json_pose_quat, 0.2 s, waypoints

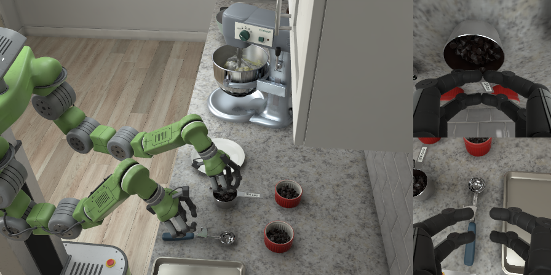R 620 -190 114, 57 8 -82, 14 -99 0, 19, tips 19 -18 131, 18 18 131, -18 18 131, -18 -18 131. L 728 8 62, 52 -15 -84, 28 96 0, 1, tips 18 9 131, 18 -8 131, -18 -6 131, -18 6 132. Camera 792 -962 1136, -11 74 -66, 99 12 -3
{"right": {"position": [0.620, -0.190, 0.114], "rotation": [0.020, -0.951, -0.069, -0.300], "gripper": 0.019, "thumb": [0.019, -0.018, 0.131], "index": [0.018, 0.018, 0.131], "middle": [-0.018, 0.018, 0.131], "ring": [-0.018, -0.018, 0.131]}, "left": {"position": [0.728, 0.008, 0.062], "rotation": [0.278, 0.137, 0.950, -0.038], "gripper": 0.001, "thumb": [0.018, 0.009, 0.131], "index": [0.018, -0.008, 0.131], "middle": [-0.018, -0.006, 0.131], "ring": [-0.018, 0.006, 0.132]}}

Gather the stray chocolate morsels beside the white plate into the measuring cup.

{"right": {"position": [0.620, -0.190, 0.115], "rotation": [0.024, -0.952, -0.070, -0.298], "gripper": 0.020, "thumb": [0.019, -0.017, 0.131], "index": [0.018, 0.017, 0.130], "middle": [-0.018, 0.017, 0.131]}, "left": {"position": [0.721, -0.003, 0.048], "rotation": [0.276, 0.142, 0.950, -0.040], "gripper": 0.000, "thumb": [0.018, 0.007, 0.130], "index": [0.018, -0.005, 0.129], "middle": [-0.018, -0.002, 0.129], "ring": [-0.018, 0.001, 0.130]}}
